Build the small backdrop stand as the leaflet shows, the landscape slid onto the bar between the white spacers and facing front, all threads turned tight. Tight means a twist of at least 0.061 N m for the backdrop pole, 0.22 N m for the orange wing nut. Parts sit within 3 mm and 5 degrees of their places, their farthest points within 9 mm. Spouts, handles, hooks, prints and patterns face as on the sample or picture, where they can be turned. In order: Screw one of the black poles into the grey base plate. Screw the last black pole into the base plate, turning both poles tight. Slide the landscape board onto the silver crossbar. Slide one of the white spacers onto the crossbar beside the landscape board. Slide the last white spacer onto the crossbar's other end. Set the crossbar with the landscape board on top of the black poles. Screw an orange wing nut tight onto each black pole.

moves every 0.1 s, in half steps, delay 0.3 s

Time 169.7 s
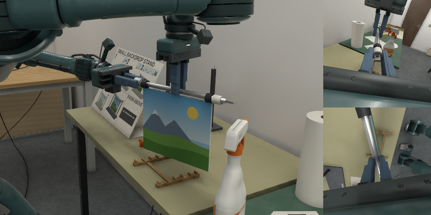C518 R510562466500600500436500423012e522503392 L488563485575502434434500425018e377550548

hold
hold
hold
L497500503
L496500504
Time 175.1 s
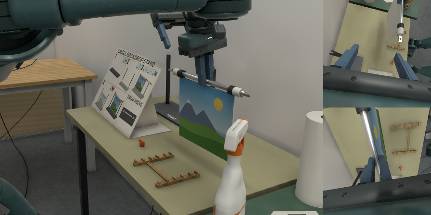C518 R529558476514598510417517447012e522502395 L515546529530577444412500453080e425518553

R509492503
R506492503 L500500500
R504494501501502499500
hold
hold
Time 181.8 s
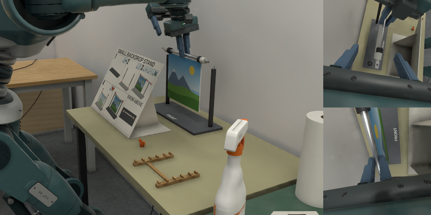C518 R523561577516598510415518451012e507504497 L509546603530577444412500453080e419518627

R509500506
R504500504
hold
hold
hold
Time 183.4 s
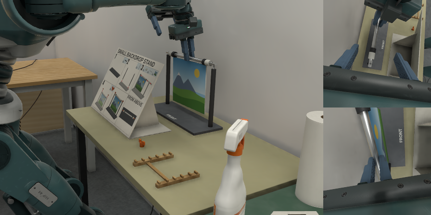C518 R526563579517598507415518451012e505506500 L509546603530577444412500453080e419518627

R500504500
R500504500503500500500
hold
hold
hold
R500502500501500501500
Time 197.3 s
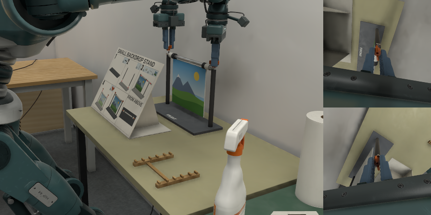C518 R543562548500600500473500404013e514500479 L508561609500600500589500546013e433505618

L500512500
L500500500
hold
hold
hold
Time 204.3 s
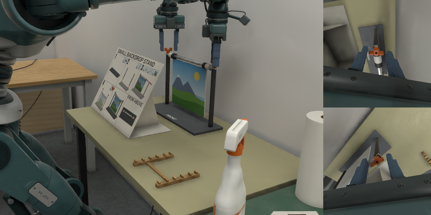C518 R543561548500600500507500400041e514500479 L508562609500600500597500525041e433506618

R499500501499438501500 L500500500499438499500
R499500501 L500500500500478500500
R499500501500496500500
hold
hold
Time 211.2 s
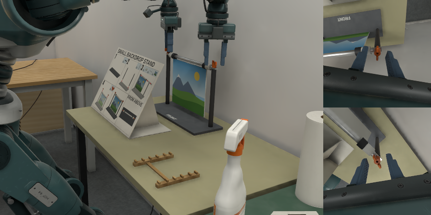C518 R543562548500600500598500517040e512491482 L508562610500600501467499594040e433507618

R500500500500390500500 L500500500497390500500
R500500500500390500500 L500500500497390500500
R500500500500390500500 L500500500497390500500
R500500500500390500500 L500500500499390499500
R500500500500390500500 L500500500500390500500
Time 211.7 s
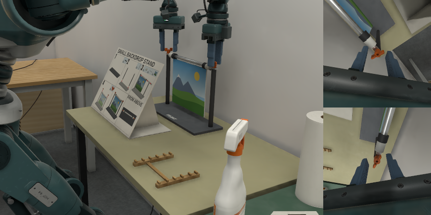C518 R543562548500600500545500589040e513494481 L508563609500600500405500530040e433507618

R500500500500392500500 L500500500497390500500
R500502500500390500500 L500498500497390500500
R500500500500392500500e500500497 L499500501497390500500
R500500500500392500500 L500500500497390500500
R500500500500392500500 L500500500497390500500
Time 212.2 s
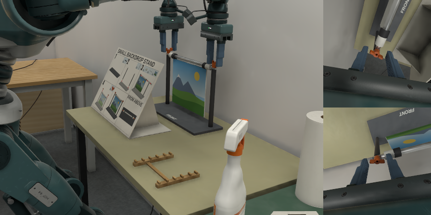C518 R543562548500600500446500584040e513496480 L508563609500600500426500432040e433507618

R500502500500390500500 L501500501499390501500
R500500500500390500500 L500500500499390501500
R500500500500390500500 L500500500500390500500
R500500500500390500500 L500500500499390499500
R500500500500392500500 L500500500497392500500e499494501
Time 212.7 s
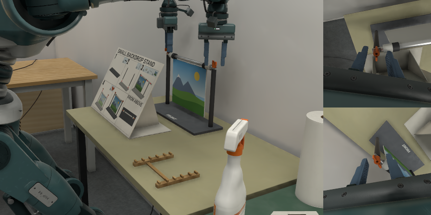C518 R543562548500600500401500485040e514498479 L508563609500600500532500405040e433507618

R500500500500392500500 L500500500497392500500
R500500500500392500500 L500498500497392500500
R500500500500390500500 L500500500497390500500
R500500500500392500500 L500500500499390501500
R500500500499392501500 L500500500499392501500
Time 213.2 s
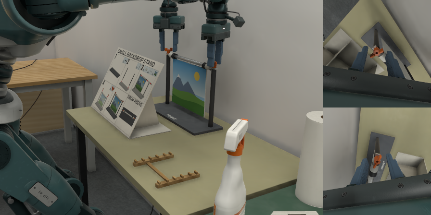C518 R543562548500600500463500407040e514500478 L508563609500600500598500479040e432507618

R500500500499392499500 L500500500497392500500
R500500500500392500500 L500500500497390500500
R500500500500396500500 L500500500497394500500
R500500500500428500500 L500500500500430500500
R500500500500472500500 L500500503500472500500
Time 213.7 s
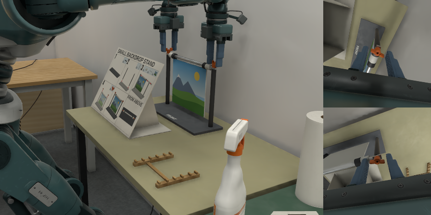C518 R543562548500600500553500415040e514501478 L508563609500600500574500567040e433507618

hold
hold
R500500500500500500470 L500500500500502500470
hold
hold
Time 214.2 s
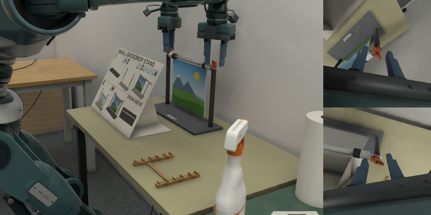C518 R543562548500600500583500444040e514502478 L508563610500600500539500592040e433507618

hold
hold
hold
hold
hold
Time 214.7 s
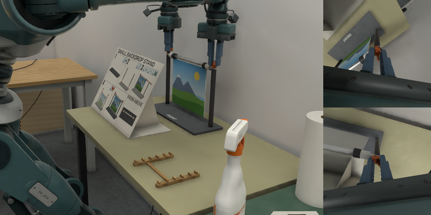C518 R543562548500600500583500445014e514502478 L508563610500600500540500592014e433507618

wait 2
R500500500500504500500 L500500500500502500500
R500500500500538500500e499490501 L500500500500538500500
R500500500500582500500 L500500500503582500500
R500500500500604500500 L500500500503604500500
R500500500500608500500 L500500500503610500500
R500500500500608500500 L500500500503608500500
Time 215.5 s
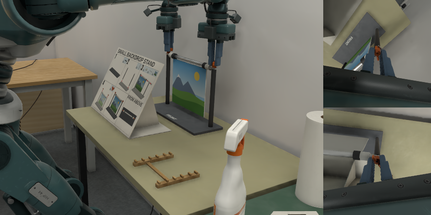C518 R543562548500600500563500422014e514501479 L508563610500600500565500576013e433507618

R500500500500608500500 L500500500503608500500
R500500500500608500500 L500500500503610500500
R500500500500610500500 L500500500501610499500
R500500500500610500500 L501500501501610499500
R500500500500608500500e497488500 L501500501503610500500
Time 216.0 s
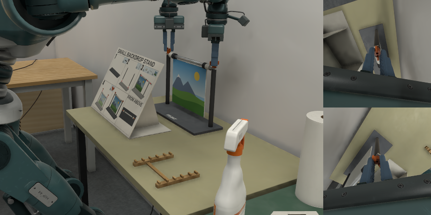C518 R543562548500600500465500406014e514500479 L508563610500600500598500482013e433507618

R500500500500608500500 L501500501503608500500e501496501
R500500500500608500500 L501502501501608499500
R500500500500610500500 L501502501501610499500
R500500500500608500500 L503502500501610499500
R500500500500610500500 L501502499503610500500
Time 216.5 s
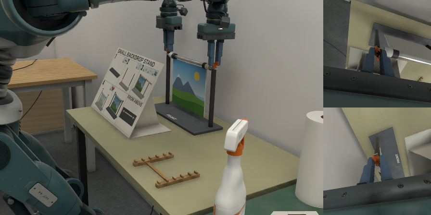C518 R543562548500600500404500473014e514498479 L507563610500600500543500410013e433507618

R500500500500610500500 L501502499504610499500
R500500500500610500500 L501502499501610499500
R500500500500608500500 L501502499500610500500
R500500500500608500500 L501502499501610499500
R500500500500608500500e497488503 L501502499503608500500
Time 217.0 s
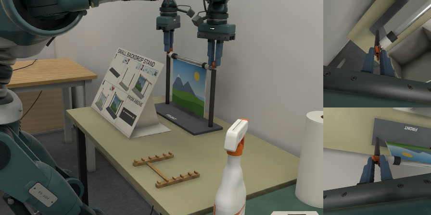C518 R543562548500600500428500569014e513497479 L507563610500600501444501417013e433507618

R500500500500610500500 L501502499503610500500
R501502501500610500500 L501502499503610500500
R500502500500608500500 L501502499500610500500
R500502500500608500500 L501502499500610500500
R501502499500608500500 L500502500503610500500
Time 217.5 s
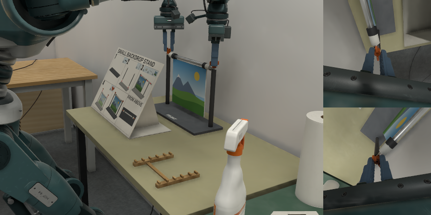C518 R543562548500600500533500594014e513494480 L508563610500600501401500517014e433507618

R500502500500606500500e496486504 L500502500503610500500
R500502500500584500500 L500502500503586500500
R500500500500556500500 L500502500500556500500
R500500500500540500500 L500502500500544500500
R500500500500484500500 L500500500500486500500
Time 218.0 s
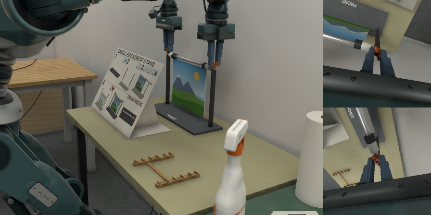C518 R543562548500600500594500534014e512492481 L508563610500600500452500588014e433507618

R500500500500470500500
hold
hold
hold
R500500500500500500527
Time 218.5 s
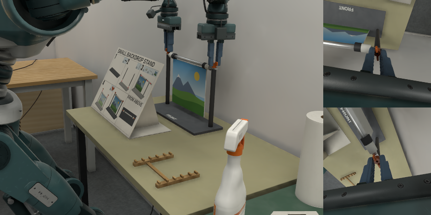C518 R543562548500600500597500526013e512492481 L508563610500600500459500591013e433507618

R500500500500492500500
R500500500500456500500
R500500500500420500500
R500500500500404500500
R500502500500398500500
R500500500500398500500
R501500499500398500500
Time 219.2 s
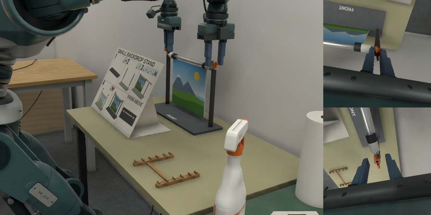C518 R543562548500600500578500562040e513493480 L508563610500600500459500591013e433507618

R501500499500396500500
R500500500500398500500
R499500501500398500500
R500500500501398499500
R500500500501398499500e501500499
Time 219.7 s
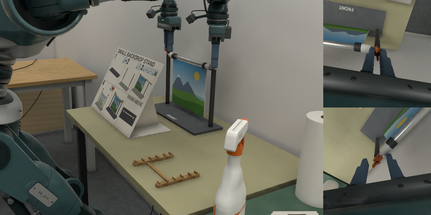C518 R543562548499600500492500600040e513496480 L508563610500600500459500591013e433508618

R500502500500398500500
R500500500500398500500
R500500500500398500500
R500500500500398500500
R500500500500398500500
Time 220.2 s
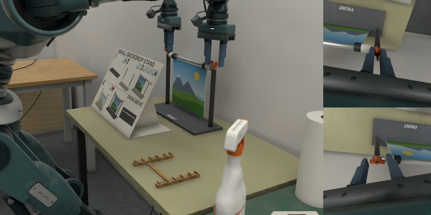C518 R543562548500600500413500550040e514497479 L508563610500600500458500591013e433508618

R500500500500398500500
R500500500500398500500
R500500500500398500500
R500500500500398500500
R500500500500398500500
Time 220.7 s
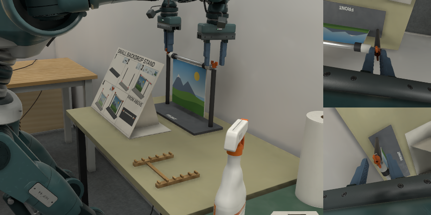C518 R543562548500600500406500465040e514499479 L508563610500600500458500591013e433508618

R500500500500398500500e500500500
R500500500500400500500
R500500500500398500500
R500502500500398500500
R500502500500398500500
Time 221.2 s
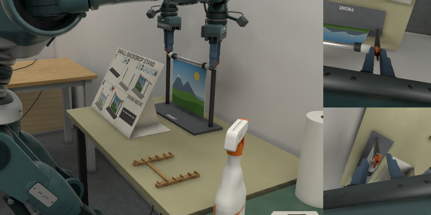C518 R543562548500600500486500401040e514500479 L508563610500600500458500591013e433507618

R499502499500400500500
R499500499500404500500
R500500500500442500500
R500502500500480500500
hold
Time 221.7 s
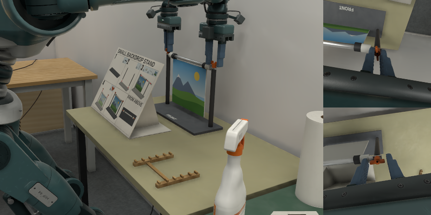C518 R543562548500600500566500425040e514502478 L508563610500600500458500591013e433507618

hold
R500500500500500500470
hold
hold
hold
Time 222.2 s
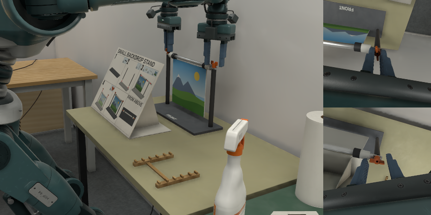C518 R543562548500600500584500445040e514502478 L508563610500600500458500591013e433507618

R500500500500508500500
R500502500500546500500
R500502500500588500500e500490506
R500502500499608501500
R500502500499606501500
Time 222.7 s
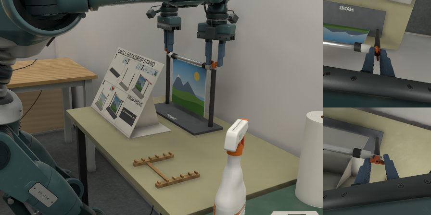C518 R543562548500600500583500444029e514502478 L508563610500600500458500591013e433507618

R500502500500580500500
R500500500500492500500
hold
hold
hold
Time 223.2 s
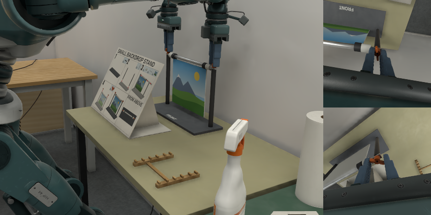C518 R543562548500600500514500401029e514501479 L508563610500600500458500591013e433507618

hold
hold
hold
hold
R500500500500544500500
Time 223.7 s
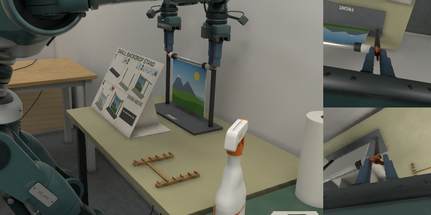C518 R543562548500600500529500404027e514501479 L508563610500600500458500591013e433507618

R500500500500588500500
R500500500500496500500
hold
hold
hold
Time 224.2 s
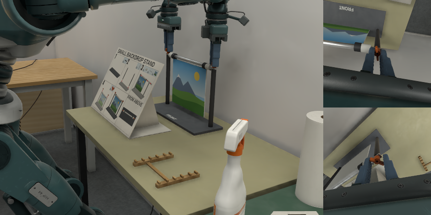C518 R543562548500600500500500400027e514501478 L508563610500600500458500591013e433507618

hold
R503500503501504499492
R500500500500500500500
hold
hold
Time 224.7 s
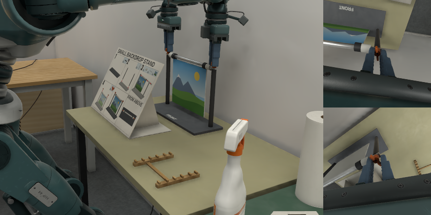C518 R542562547499600500521500402017e514501478 L508563610500600500458500591013e433507618

hold
hold
R501500501500504500523 L500500500500500500527
hold
hold
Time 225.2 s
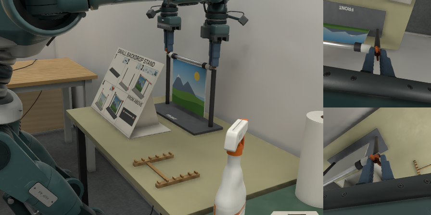C518 R542562547499600500522500402017e514501478 L508563610500600500458500591013e433507618

hold
hold
hold
hold
hold
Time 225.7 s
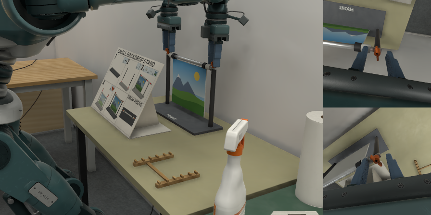C518 R542562548499600500520500402040e514501478 L508563610500600500458500591040e433507618

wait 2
R500476500500502500540 L499476499500500500540
R497434500501502499540 L494434497500500500540
R489404494501502499540 L486404494500500500539
R476398487500502500533 L474398486
R476424487 L477424486
R487464493 L487466493
hold
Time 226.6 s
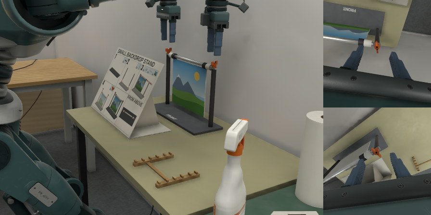C518 R541547547500600501519500402066e514492475 L506548609500600500458500591068e431499620

L501502501
hold
hold
hold
L507524504500500500460
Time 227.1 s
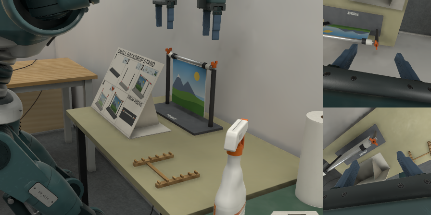C518 R538539545500600500519500402085e513490474 L503540608500600500458500591084e430497620

L516546507500500500460
L518556510500500500460
L516554510500500500462
L513550507
L507546504
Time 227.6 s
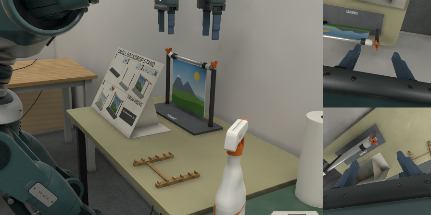C518 R538539545500600500519500402085e513490474 L506548609500600500458500591061e431501619

L503544503
L501540501
L500526500
L500512500
L500504500
